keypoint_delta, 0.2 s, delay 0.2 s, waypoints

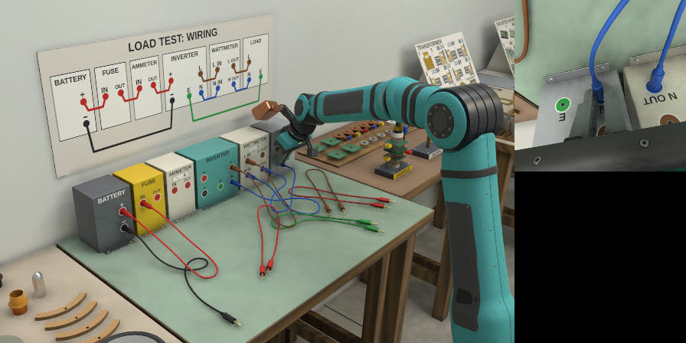R 75 688 1590, -37 86 35, -69 0 -72, 11. Camera 742, 0 42 91, 100 0 0

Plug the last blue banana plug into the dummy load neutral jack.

R501498500510501508492501490
